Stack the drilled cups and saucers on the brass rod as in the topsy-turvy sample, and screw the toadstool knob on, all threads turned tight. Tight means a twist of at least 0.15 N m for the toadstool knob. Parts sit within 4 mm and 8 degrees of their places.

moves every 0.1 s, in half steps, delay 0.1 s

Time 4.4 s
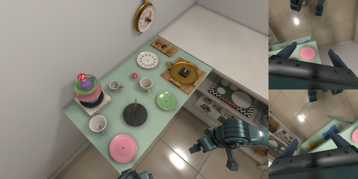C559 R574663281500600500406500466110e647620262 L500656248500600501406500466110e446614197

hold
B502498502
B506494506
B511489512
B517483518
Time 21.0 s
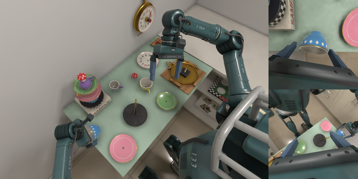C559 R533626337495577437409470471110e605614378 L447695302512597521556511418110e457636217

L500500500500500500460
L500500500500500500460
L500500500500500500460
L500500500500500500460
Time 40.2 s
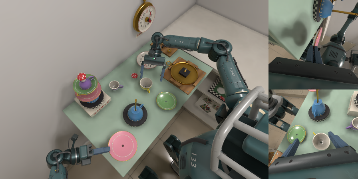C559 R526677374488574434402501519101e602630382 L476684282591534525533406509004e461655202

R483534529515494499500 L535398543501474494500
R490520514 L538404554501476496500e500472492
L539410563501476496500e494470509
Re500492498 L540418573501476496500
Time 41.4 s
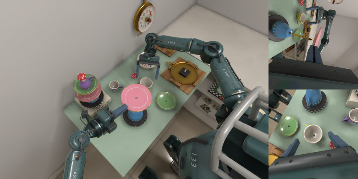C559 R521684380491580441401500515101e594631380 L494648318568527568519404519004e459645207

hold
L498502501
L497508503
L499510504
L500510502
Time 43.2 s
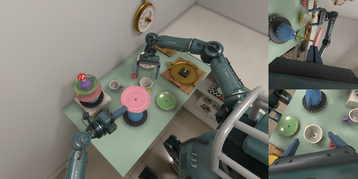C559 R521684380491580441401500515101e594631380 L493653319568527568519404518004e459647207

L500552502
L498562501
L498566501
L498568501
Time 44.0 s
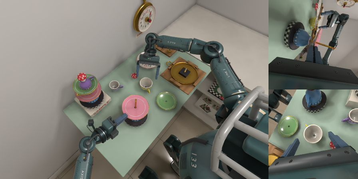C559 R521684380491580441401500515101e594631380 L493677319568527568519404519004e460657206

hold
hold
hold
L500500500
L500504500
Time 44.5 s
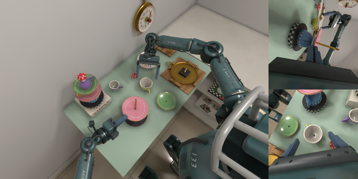C559 R521684380491580441401500515101e594631380 L493680319568527568519404519004e460658207

L500508500
L500508500
L500508500
L500508500
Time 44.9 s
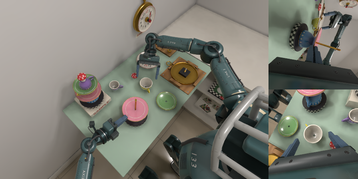C559 R521684380491580441401500515101e594631380 L493681319568527568519404519004e460659207

L500508500
hold
L500500500500500500500
hold
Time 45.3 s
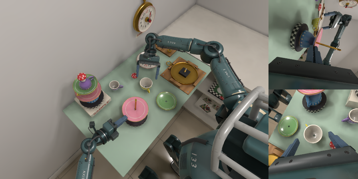C559 R521684380491580441401500515101e594631380 L493682319568526568519403518004e461660206

hold
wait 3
L500500500498500501515
hold
hold
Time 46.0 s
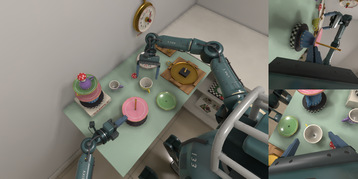C559 R521684380491580441401500515101e594631380 L493682319568527568519404519008e460659207

hold
hold
hold
R500516492 L485494484
R500534482 L469484468
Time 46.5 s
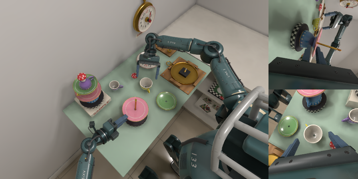C559 R521684380491580441401500515101e594631380 L493682319568527568519404519019e460659207

R499540477 L455470454
R497536477 L452458450
R497530479 L451448445
R497522485 L451444445
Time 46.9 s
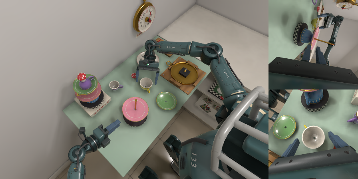C559 R521692375491580441401500515101e595634381 L484675309568527568519404519019e462656199

R500512492 L456448452
L466458463
L480476479
hold
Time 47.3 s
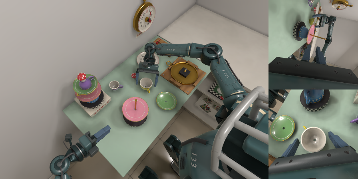C559 R521694374491580441401500515101e596635381 L475665299568527568519404519019e464651192

L500500500
R500500500500498500460
R500500500500498500460
R500500500500500500460
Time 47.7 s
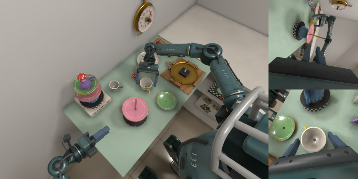C559 R521694374491580441401500514092e595635381 L475664299568527568519404519019e464651191

R500500500500502500460
R500500500500500500460 L500500500502500500500
R500500500500500500490
R500500500500500500490
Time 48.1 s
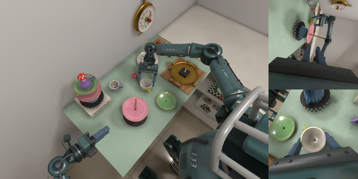C559 R521694374491580441401500514075e595635381 L475665299568527568519404519019e464651191

R500500500500500500490
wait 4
R500472500500502500500
R502444499500506500500
R511420490500516500500e539456501
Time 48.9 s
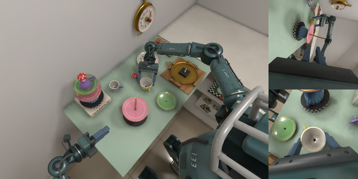C559 R521690374491580441401500516074e596634381 L475665299568527568519404519019e464651191

R517410479500528500500e559450502
R514406468500534502500e570452498
R506408456498536501500e563458494
R496414446498536500500e552458490
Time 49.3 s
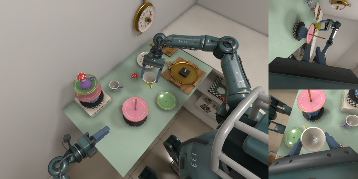C559 R524672369478580445407499535074e607625381 L475665299568527568519404519019e464651191

R490418438500536500500e540458487
R483422432500536500500e528456484
R476428428498538501500e517454481
R471436425498538501500
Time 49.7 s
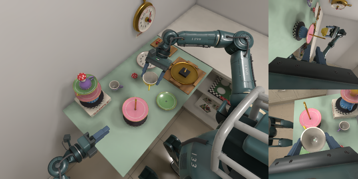C559 R521655355464580452419499559074e616615379 L475664299568527568519404519019e464651191

R467444424498536500500
R460452427498536500500
R457460432498536501500
R455470440500536502500e472438461
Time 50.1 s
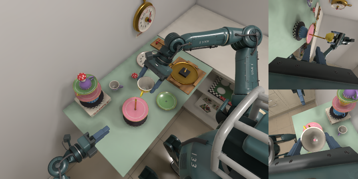C559 R514644339453580463438500579074e615604373 L475665299568527568519404519019e464651191

R455480448500534502500e467438455
R460488462498528500500e471450458
R471496475498522500500
R484498488
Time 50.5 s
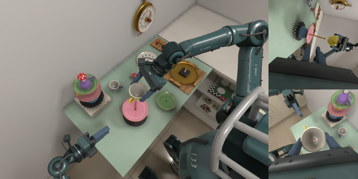C559 R505640329445580474458500591074e608592365 L475665299568527568519404519019e464651191

hold
hold
hold
R500500500
R500504500
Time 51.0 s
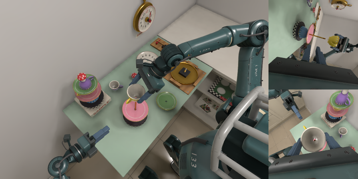C559 R504640328444579476460500592074e607590362 L475664299568527568519404519019e464651191

R502508500
R502512500
R502512500
R500512500
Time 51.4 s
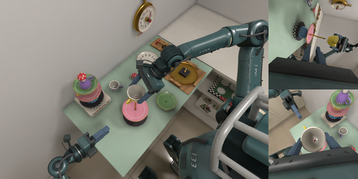C559 R504642328444579476460500592074e607590363 L475664299568527568519404519019e464651191

R500510500
R500510500
R500508500
R500508500
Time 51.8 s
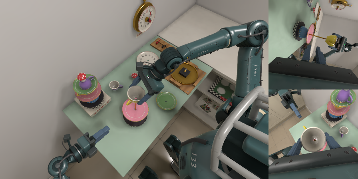C559 R504644328444579476460500592074e606591363 L475665299568527568519404519019e464651191

R500510498
R500510498
R500506500
hold
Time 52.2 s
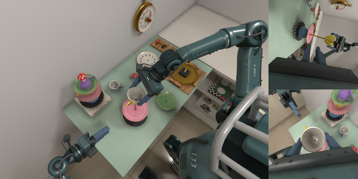C559 R504646328444579476460501592074e606591363 L475665299568527568519404519019e464651191

hold
R500502500
R502520500
R502540500
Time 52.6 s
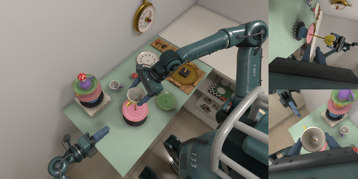C559 R504647328444579476460500592074e606591363 L475664299568527568519404519019e464651191

R500556500
R500564500
R500566500
R500564500e476498496
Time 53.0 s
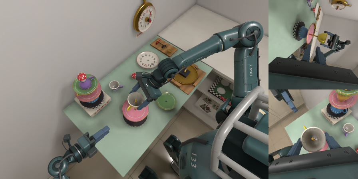C559 R504659328444579475460501592074e603593365 L475665299568527568519404519019e464651191

R500560498e475496492
R500550500e479500495
R500530500e488504499
Re496500499
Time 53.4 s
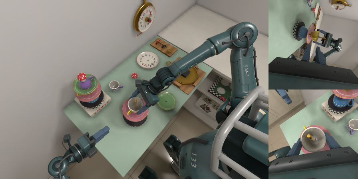C559 R504671328444579475460501592074e598593364 L475665299568527568519404519019e464651191

hold
hold
hold
R502504500
R502508500
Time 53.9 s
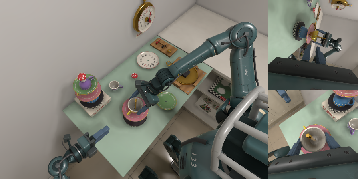C559 R504671328444579476460501592074e598593364 L475664299568527568519404519019e464651191

R500510500
R498508500
R500508500
R500508500
